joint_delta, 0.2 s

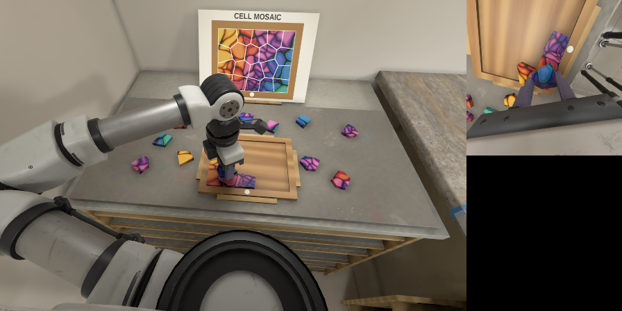R joints -81 98 80 139 78 91 0, 547 56 87, 0 0 -100, -86 -52 0, 43. Torso joints 624. Base. Head 5 53. Camera 244 7 547, 60 5 -80, 9 -100 0

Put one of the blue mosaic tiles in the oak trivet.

R602498507516506492569495 B500500500 E499500
